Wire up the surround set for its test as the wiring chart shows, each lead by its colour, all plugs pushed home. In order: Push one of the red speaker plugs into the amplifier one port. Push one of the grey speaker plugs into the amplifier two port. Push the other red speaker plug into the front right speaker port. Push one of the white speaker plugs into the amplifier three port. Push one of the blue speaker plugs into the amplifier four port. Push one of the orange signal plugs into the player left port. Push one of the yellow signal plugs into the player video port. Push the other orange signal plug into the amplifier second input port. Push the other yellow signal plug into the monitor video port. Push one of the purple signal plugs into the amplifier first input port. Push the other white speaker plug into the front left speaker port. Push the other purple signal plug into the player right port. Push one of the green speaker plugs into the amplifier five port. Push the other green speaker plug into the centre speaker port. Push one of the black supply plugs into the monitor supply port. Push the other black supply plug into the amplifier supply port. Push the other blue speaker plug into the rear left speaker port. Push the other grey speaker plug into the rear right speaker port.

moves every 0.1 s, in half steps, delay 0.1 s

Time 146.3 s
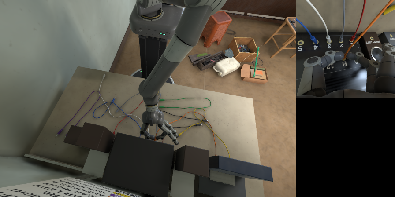C564 R511688277511570430598479495005t500483658i530609669m500511660r470609668e544556360

Ri500492505r500492505
Ri500492505r500492504
R500500498i500494503r500492504
R501498494
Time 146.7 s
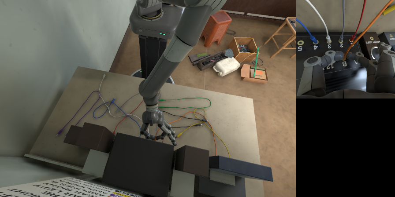C564 R511688277511570430598479495005t500483658i530600675m500511660r470599674e544556360

R500498490
R500498484i500498500r500498501
R499496479
R497496477i500498501
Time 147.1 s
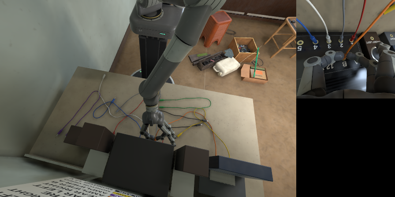C564 R511688277511571430598479495004t500484658i530596676m500511660r470595676e543556360

R497496477
R497496477
hold
hold
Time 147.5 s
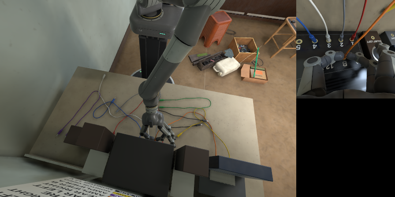C564 R511688276511571430598480495005t500484658i530595676m500511660r470595676e543556359

R498496483t500513492i500502499m500481488r500503499
R499496485t500505496i500514492m500492494r500514492
R498498489t500496499i500522487m500505499r500517491
R499500496t500493500m500510501r500520487
R500498502t500492501i500516489m500511502r500517487
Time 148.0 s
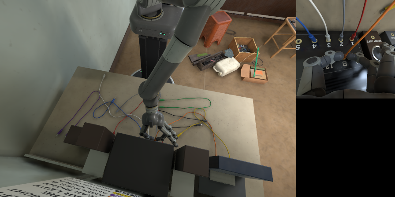C564 R511688275512570430598479495007t500482657i530611668m500513658r470609669e543556359

R500494510i500511491m500509502r500513490
R502484517t500497501m500503501
R505476524r500504497
R508468537502502500500t500501500i500504496m500499500
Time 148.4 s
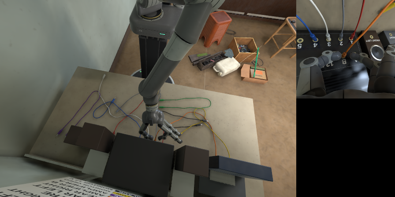C564 R511686278512570430598479496024t500476658i530622660m500522660r470625657e543555360

R516466553502504500500t500501500
R534476566502510500500
R550494567503520503500
R567516557505534503500
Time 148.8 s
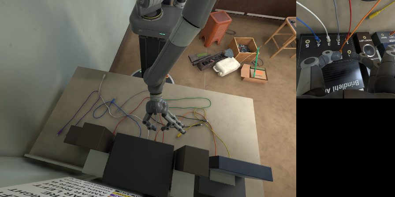C564 R515680288509571430598479492022t500476658i530622660m500522660r470625657e548546368

R578530543507544504500e604518574
R580538527510548502500
R577542514510548500500
R574542499510548500500
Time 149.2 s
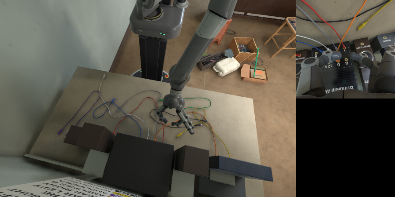C564 R532687298485575436589482458022t500476658i530622660m500522660r470625657e568548383

R572540484510546500500
R568538473508544500500
R559536467508540500500
R550532464506534499500e523586499
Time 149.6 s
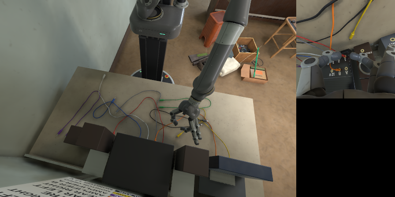C564 R546695294465580450569486429022t500476658i530622660m500522660r470625657e586567395

R531520472504522499500e505554487
R514510483502512499500
hold
hold
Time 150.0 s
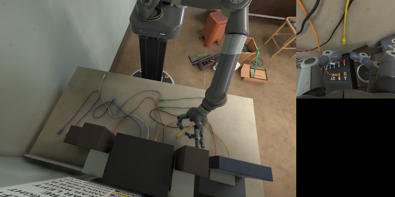C564 R552699289459581459558488419022t500476658i530622660m500522660r470625657e589581395

hold
R499510498
R497522497
R495538495500502500500
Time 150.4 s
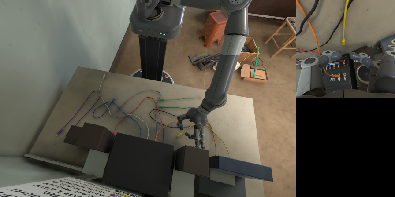C564 R552701289459581459558488419022t500476658i530622660m500522660r470625657e589581394

R494550492
R494548492
R497538495
R500524500
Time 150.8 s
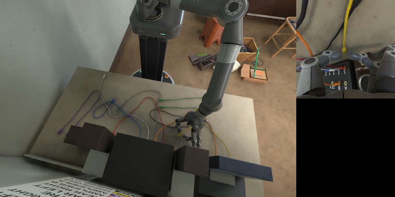C564 R551711288458581459557488419022t500476658i530622660m500522660r470625657e588590391

R500512502
R500504500
hold
hold
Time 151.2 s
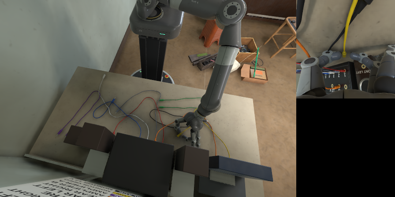C564 R551713288458581459557488419022t500476658i530622660m500522660r470625657e588592390

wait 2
R498504501t500505500i500503497m500495500
R496508501498498500500
Rm500495500
Rt500504500m500495500
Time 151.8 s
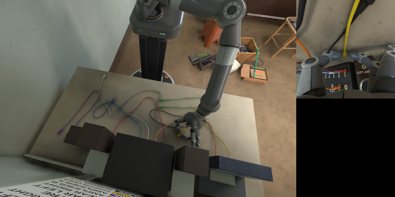C564 R551713288459581459558488419017t500479658i530621660m500518660r470625657e588592391

Rm500495500
Rt500504500m500495500
Rt500504500m500495500
R500506498t500504500m500495500
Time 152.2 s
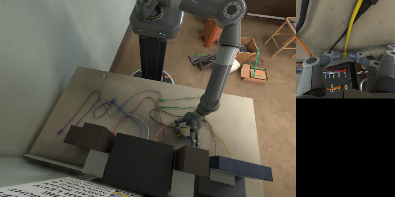C564 R551714288459581459558488419009t500481658i530621660m500513660r470625657e588592390

Rt500504500m500498500
Rt500503499i500502498m500494497r500498501
Rt500504498i500501499r500497503
Rm500494496r500497503
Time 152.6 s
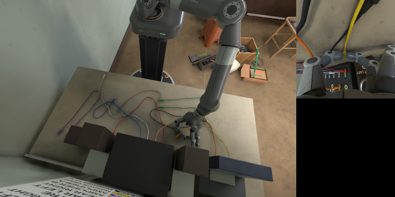C564 R551714288459581458558488419005t500483658i530621661m500511661r470624657e588592390

R500506498i500500499m500493496r500494505
Rt500505498i500499500r500496503
Rm500492496
R500506498500500500500t500506497i500501500m500491495r500502499
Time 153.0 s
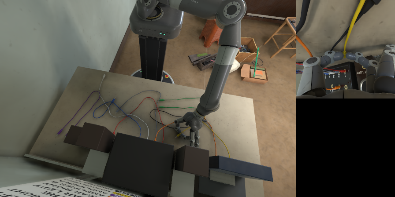C564 R551714288459581458558488419005t500482658i530618663m500510660r470616664e588592390

Ri500501500m500490495
Rt500507497m500489494r500503498
R500504500i500498501
R500502500t500508496i500497502m500488493r500498501
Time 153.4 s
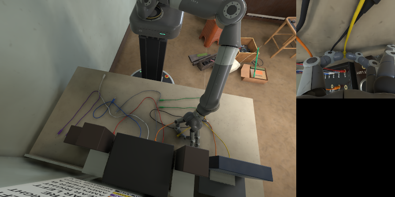C564 R551714288459581458558488419005t500482658i530619662m500510661r470617663e588592390

R500494500
R498484500t500509496i500499501m500486492
R500466500t500510495m500485491r500502498
R503448503500498500500i500501499r500503498
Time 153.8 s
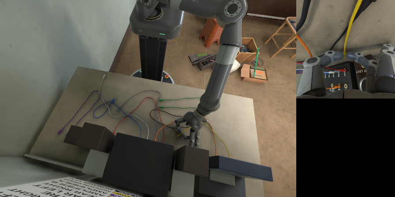C564 R551712288459581458558487419004t500483658i530612667m500510661r470611668e588590391

R519434509500494500500t500507496i500497502m500488493r500501499
R536430513500490500500i500496503r500500499
R562434517498482500500t500509495i500494504m500486491r500498501
R584442520499476498500t500510494m500484490r500494504
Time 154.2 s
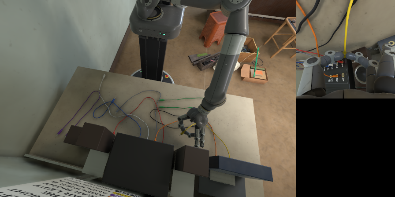C564 R555699289462581456562487422004t500483658i530612668m500510661r470610669e589578395

R599450517499470498500t500512493i500498501m500482488r500492505
R607458509499468498500i500498501m500480487r500493504
R610466497499466498500t500513492i500497501r500498501e502474525
R610472485497464495500t500514492i500497502m500479486r500499500e496480507
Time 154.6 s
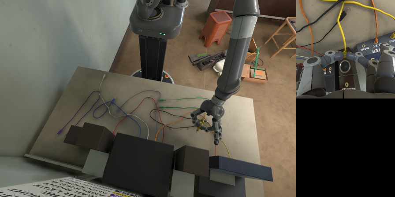C564 R576687293474581448577485438004t500483658i530607671m500510661r470603673e591567404

R610482471497462495500i500496502m500478486r500498501
R604488459499462496500i500496502m500477485
R593498448499466496500t500515491i500497501m500476484r500497501
R576506438499470496500i500497501m500476483r500497501
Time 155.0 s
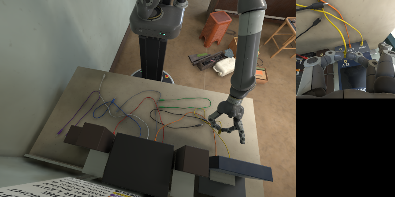C564 R601683287492581442591482462004t500483659i530602673m500510661r470601674e589565402

R550514438499478496500i500496502r500497501
R523516438499486496500i500495502r500496502
R504514448
R494510455
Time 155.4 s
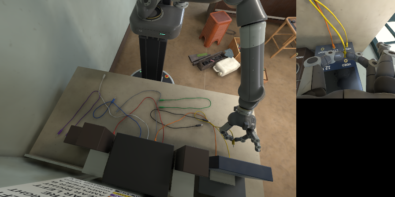C564 R613685274503581441596481478004t500483659i530598675m500510661r470597675e584570389

R492508471t500514491i500498501m500478485
R494504484t500510494i500497501m500483489r500497501
R497500495t500508495m500488492
R498500500500500498500r500499500
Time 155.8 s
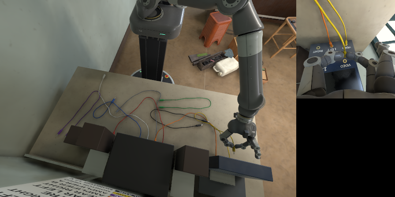C564 R613687267504581441596480479004t500483659i530594676m500510661r470594677e581574383

Ri500501500
hold
hold
hold
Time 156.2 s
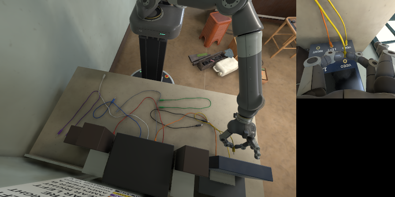C564 R612687267504581441595479479004t500483658i530594677m500510661r470593677e580574383

hold
Ri500512494r500511495
Ri500513493r500514493
Ri500513493r500513493
Ri500513492r500513492
Ri500513491r500513491
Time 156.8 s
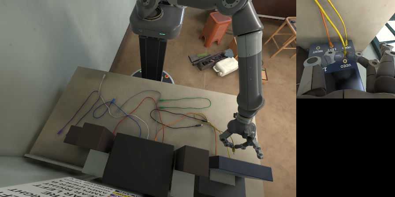C564 R612687267504581441595479479004t500483658i530606671m500510661r470605671e580574383

Ri500512491r500512491
Ri500512490r500512490
hold
hold
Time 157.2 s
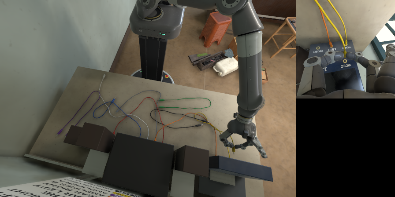C564 R612687267504581441595479479004t500483658i530620660m500510661r470619661e580574383

R497498493
R497498485
R494498474
R492498465500498500500
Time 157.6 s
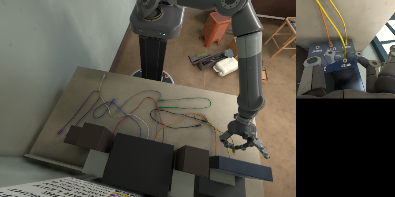C564 R612686265504581441595479479004t500483658i530625656m500510661r470624657e580575382

R492498465498498500500
R494498472
R496498483
R498500491
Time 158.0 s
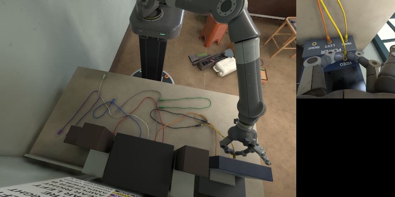C564 R611686258505580441596479479004t500483658i530625656m500510661r470624657e576578377

hold
hold
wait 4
R499498498
R497498493
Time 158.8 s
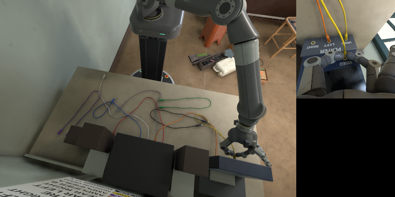C564 R611686257505580440596479479004t500483658i530625656m500510661r470624657e576579376

R498500491
R498500491500498500500
R498498489500496502500
R497498487
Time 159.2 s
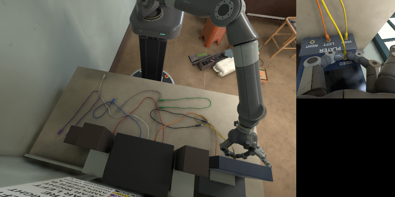C564 R610686255505580441596479480004t500483658i530625656m500510661r470624657e575579375

R497498487498496500500
R496498489
R497498493
hold
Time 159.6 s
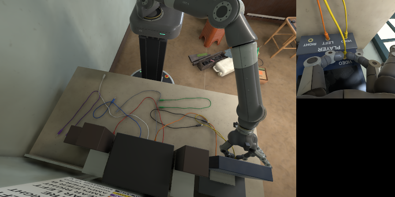C564 R610686254506580440596479482004t500483658i530625656m500511661r470624657e574580373

hold
R499500498t500506496m500491494
R498500500t500502499m500497498
R500500502t500499500m500501500
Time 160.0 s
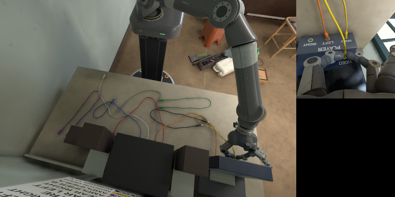C564 R610686254506580440596479483004t500483658i530625656m500511661r470624657e574580373

R500500502498498500500t500497500m500502500
R500504502494496501500t500496500m500504500
R501506502489492504500t500495500m500505500
R501508504487490503500t500498500m500506500
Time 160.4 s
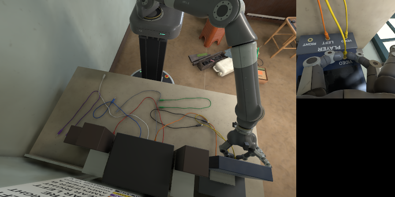C564 R610687254507578438596479485008t500481658i530625656m500512661r470624657e574579374

R501506506485490501500t500500499i500500501
R501506506485492501500t500501500m500502499
R501504504489494502500
Rt500501500
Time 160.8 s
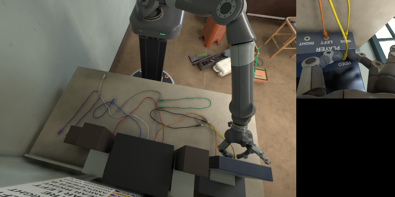C564 R610688255511572431598479494015t500479658i530625656m500518661r470624657e578580378

hold
hold
Rt500505500m500495500
hold
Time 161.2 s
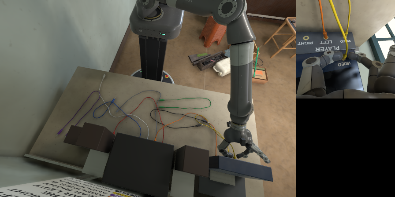C564 R611688255511571430598480495014t500480658i530625657m500518660r470624657e578580379

Rm500495500
Rt500499500m500495500
R500500500t500501499i500499501m500496498r500500501
Rt500507496i500494505m500489493r500498502
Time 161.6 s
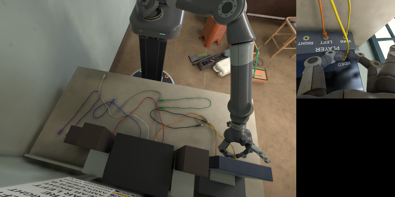C564 R611688255511571430598480495007t500483658i530625657m500513661r470624657e579580379

Rt500512492i500493506m500483488r500493506
Rt500515492i500493506m500479487r500493506
Ri500492506r500492506
Ri500492506r500492506
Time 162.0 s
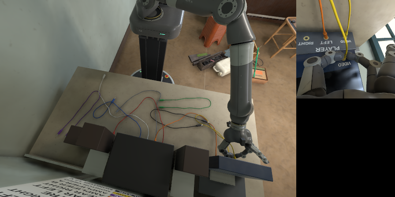C564 R610689255511571430598480495004t500483658i530619662m500511659r470620661e579580379

Rt500515491i500492506m500479487r500492506
Ri500492505r500492505
Ri500492505r500492505
Ri500493504r500492505
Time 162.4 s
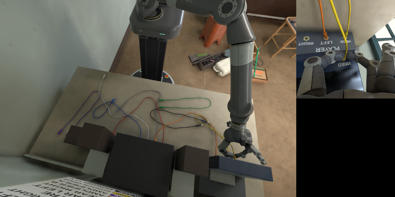C564 R610689255511571430598480495004t500484658i530610669m500511660r470611668e579580379

Rt500516491i500493504m500478486r500492505
R500498498i500494503r500492505
R501498496
R500498492i500496502r500496502
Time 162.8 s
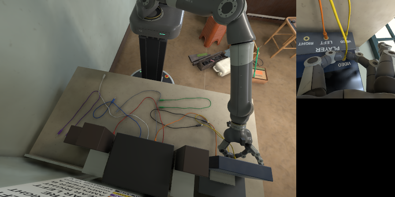C564 R610689255511571430598480495003t500484659i530601674m500511660r470601674e579580379

R499496485498498500500
R498496481i500497501
R495494476
R496492474i500498501r500499500
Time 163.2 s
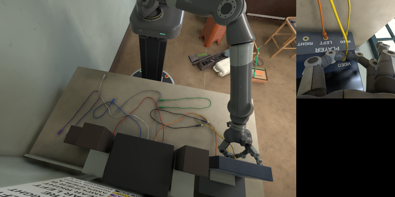C564 R611689255512571430598479495003t500484658i530597676m500511660r470597676e578581378

R494492474
R497494479
R496494481i500499500r500499500
hold
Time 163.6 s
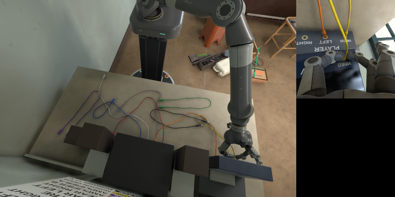C564 R610689253512571430598479495003t500484658i530595676m500511659r470596676e577582377

hold
R496494483t500513492i500503498m500481488r500502499
R497494485t500505496i500515492m500492495r500513493
R498496489t500496499i500526484m500506500r500521488
R499496496t500492500i500521487m500511501r500523486
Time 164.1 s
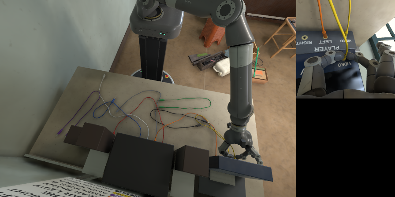C564 R610689253512571430598479495004t500484658i530602672m500511659r470601673e577581377

R500496500500500500500t500492501i500515489m500512502r500519487
R500496508t500493501i500509493r500511491
R504486517t500497500m500503500
R506476526
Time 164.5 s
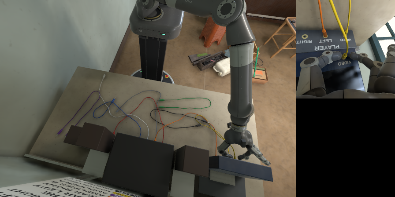C564 R610688253512570430598479495022t500477658i530622659m500522660r470623659e578580378

R507466539t500501500m500499500r500504496
R504460550
R488454559502500500500
R463454561506502501500
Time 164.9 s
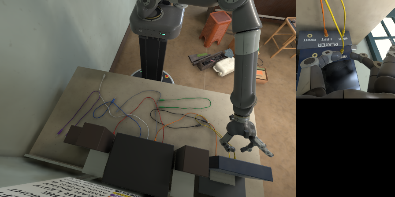C564 R612680263512570430598479496022t500476658i530625657m500522660r470622660e581571384

R433454556508502502500
R410458551509502504500
R394464547512504503500
R387472545512504503500
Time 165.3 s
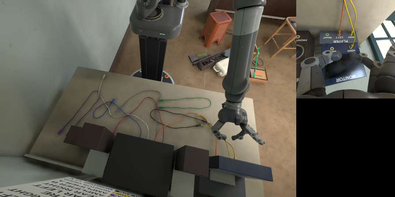C564 R596670276510574434598481494022t500476658i530625657m500522660r470622660e576551390

R384478546512502503500
R384484548512504503500
R382488546512504503500
R382492546514504503500
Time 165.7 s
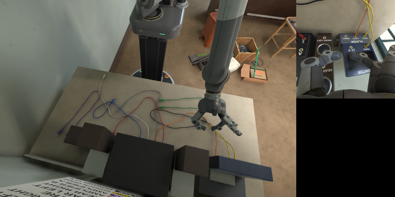C564 R571666286508579439598483490022t500476658i530625657m500522660r470622660e560534389

R380494546514504503500
R380496548512504501500
R382498548512504501500
R382500546512504501500
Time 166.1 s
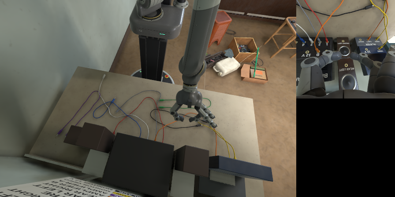C564 R545664297505584446598485486022t500476658i530625657m500522660r470622660e542523386

R384502546512502501500
R387504545512502503500
R389506544512504503500
R395508543512504501500
